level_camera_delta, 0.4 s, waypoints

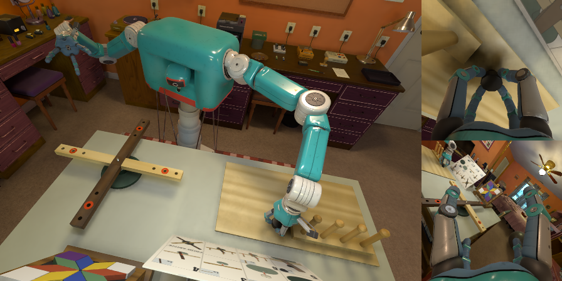R -518 396 785, 43 7 -90, -90 8 -43, 126, tips 0 -73 123, 72 0 123, 0 72 123, -72 0 123. L 282 674 279, 0 100 1, -18 2 -98, 34, tips 0 23 123, 23 0 123, 0 -24 123, -24 0 123. Base. Camera 1510, 6 72 69, 100 -8 0

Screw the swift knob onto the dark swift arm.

R500500500 L499496500500500500484t500489495i484500493m500516493r517500492
